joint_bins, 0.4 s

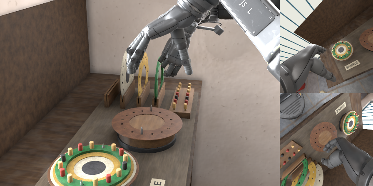R joints 82 31 -78 116 64 -96 -17, 426 -112 253, 38 -59 -71, 11 79 -60, 27, tips 15 26 124, 24 68 125, 6 68 125, -10 40 66, -21 39 59. L joints 71 70 -38 121 75 -95 40, 414 319 394, 0 0 -100, -100 5 0, 96, tips 15 12 123, 21 -106 124, 4 -106 125, -13 -107 122, -28 -104 102. Torso joints 333. Base. Camera 347 998 620, 15 -91 -39, -99 -16 0

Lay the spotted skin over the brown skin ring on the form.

123 169 165 95 145 151 147 71 128 128 128 128 128 128 128 128 128 128 128 128 128 128 128 128 128 128 128 128 128 128 255 128 128 128 128 128 128 128 128 128 128 128 128 128 128 128 128 128 128 128
